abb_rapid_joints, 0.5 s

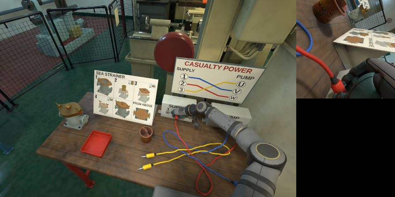R joints 39 85 72 77 -43 38 -82, 598 137 59, 34 10 -94, 0 99 10, 12, tips 14 24 104, 17 49 105, 3 50 105. Torso joints 578. Base. Camera 21 178 754, 70 17 -70, 24 -97 0
MoveAbsJ [38.8,85.4,72.1,77.2,-42.9,37.8,-82.3], vmax, fine, tool0;
g_MoveTo 12.4;
Set_thumb [14.5,24.4,103.8];
Set_index [17.2,49.1,105.3];
Set_middle [3.2,49.8,105.0];
Set_torso [577.9];
Set_base [0.0,0.0,0.0];

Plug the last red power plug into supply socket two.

MoveAbsJ [39.1,84.7,72.2,77.8,-42.7,37.9,-81.9], vmax, fine, tool0;
g_MoveTo 17.8;
Set_thumb [14.3,21.3,103.8];
Set_index [17.5,52.6,105.3];
Set_middle [3.0,53.1,104.9];
Set_base [-0.1,0.0,0.0];
